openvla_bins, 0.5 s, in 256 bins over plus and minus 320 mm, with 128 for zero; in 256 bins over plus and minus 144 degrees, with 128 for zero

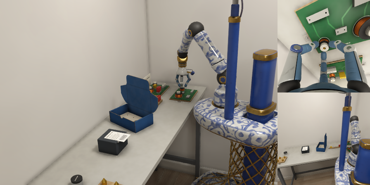R 322 -50 2206, 6 92 38, -96 15 -23, 31, tips 0 -24 146, 21 12 146, -20 12 146. Base. Camera 1691, -6 -93 -37

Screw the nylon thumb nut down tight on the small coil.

127 128 128 128 128 128 41 128 129 128 126 127 128 130 127 128 128 128 128
